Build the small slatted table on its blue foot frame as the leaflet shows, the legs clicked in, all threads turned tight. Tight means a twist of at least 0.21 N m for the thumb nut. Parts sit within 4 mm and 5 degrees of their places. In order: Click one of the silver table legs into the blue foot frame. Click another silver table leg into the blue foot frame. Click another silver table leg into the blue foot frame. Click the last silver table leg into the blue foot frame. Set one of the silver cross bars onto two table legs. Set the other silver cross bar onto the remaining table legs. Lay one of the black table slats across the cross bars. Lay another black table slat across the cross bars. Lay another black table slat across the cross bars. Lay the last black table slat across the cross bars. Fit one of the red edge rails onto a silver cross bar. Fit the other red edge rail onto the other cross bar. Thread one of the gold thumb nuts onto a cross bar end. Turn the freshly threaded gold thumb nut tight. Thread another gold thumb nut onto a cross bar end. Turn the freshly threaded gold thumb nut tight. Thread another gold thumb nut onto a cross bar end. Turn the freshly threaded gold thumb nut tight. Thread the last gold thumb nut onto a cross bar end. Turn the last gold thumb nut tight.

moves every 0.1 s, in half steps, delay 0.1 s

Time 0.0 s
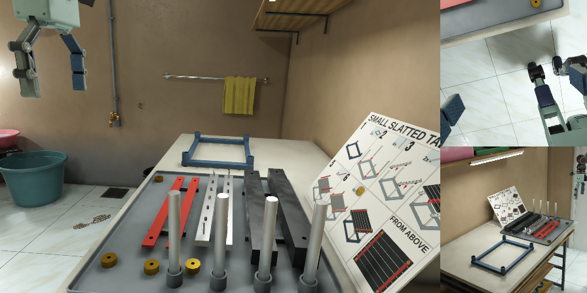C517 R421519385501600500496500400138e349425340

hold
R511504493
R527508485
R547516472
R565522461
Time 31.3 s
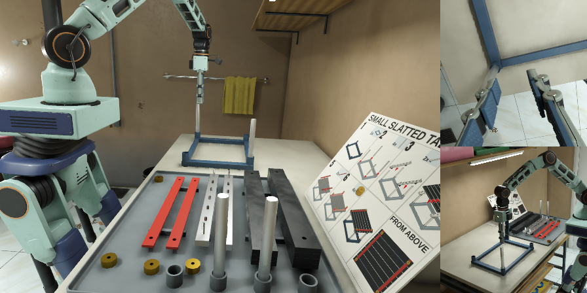C517 R479539557501600501497501400042e444431482

R522500371e485454423
R521500369e482460426
R521500369e478466429
R522500373e478470435
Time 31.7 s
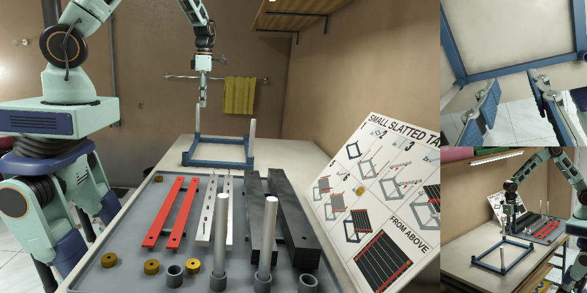C517 R484539529501600501498501400042e440422465

R522500373
R520500373
R521500369
R522500371
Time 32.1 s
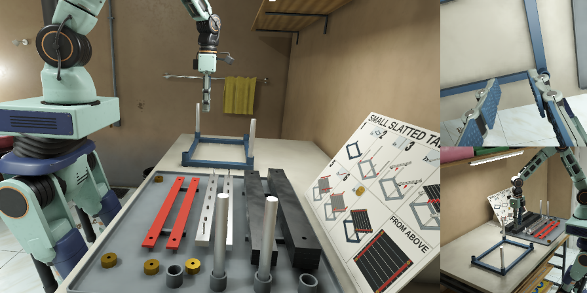C517 R488539501501600501498501400042e434416453

R522500371
R520500373
R520500372
R522502371
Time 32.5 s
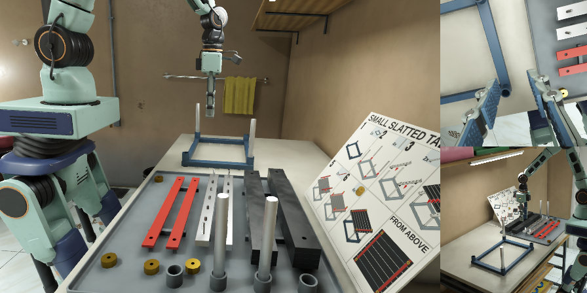C517 R493539473501600501498501400042e429414443

R522502371
R519500370
R515500371
R513500371e499508455
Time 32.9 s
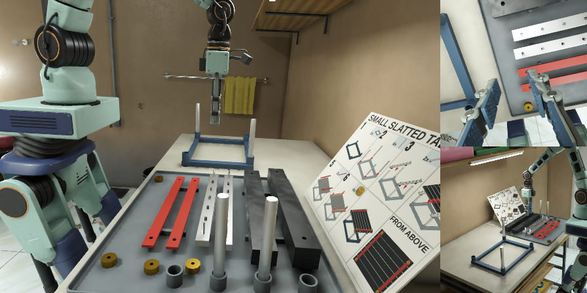C517 R497539445500600501498501400042e429415435

R511502370e501510452
R507500371e501510454
R505502369
R505502369
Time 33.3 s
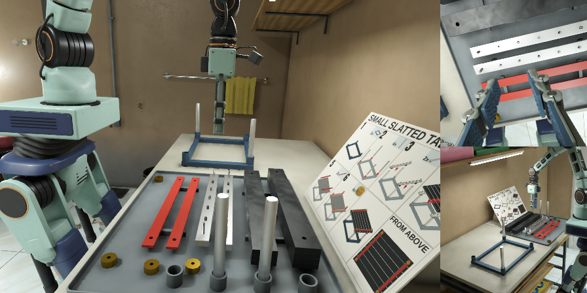C517 R499539416500600500498500400042e429417424

R503502370
R503500370
R503500371
R505502369
